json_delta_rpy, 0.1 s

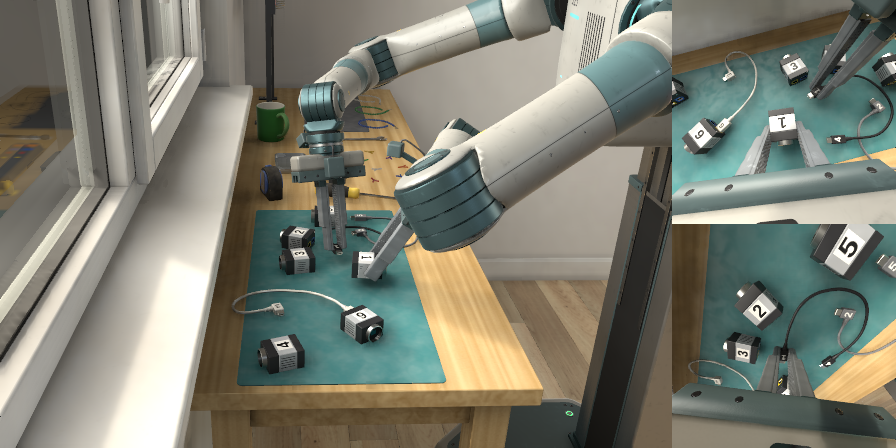R 532 -6 34, -10 33 -94, -95 -31 0, 14. L 469 82 36, 49 -6 -87, -11 -99 0, 44. Base. Camera 606 1150 611, -6 -91 -42, -100 5 3

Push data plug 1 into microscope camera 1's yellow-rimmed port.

{"right": {"position": {"x": 1.9, "y": 4.7, "z": 4.9}, "rotation": {"roll": 0.5, "pitch": -0.1, "yaw": 4.2}, "grip": 0.00}, "left": {"position": {"x": 1.6, "y": 2.7, "z": 3.7}, "rotation": {"roll": 0.1, "pitch": 0.6, "yaw": -4.9}, "grip": 0.26}}
